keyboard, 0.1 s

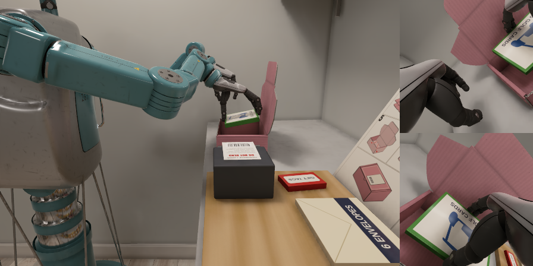R 126 186 826, 19 98 -2, 97 -19 -12, 96, tips 15 -8 124, 21 107 123, 4 108 123. L 104 152 1014, 11 99 -2, -98 11 17, 28, tips 15 -17 124, 15 -76 125, 6 -44 75. Base. Camera 1118, -1 28 96, 100 4 0

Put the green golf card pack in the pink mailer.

R> f15 x10
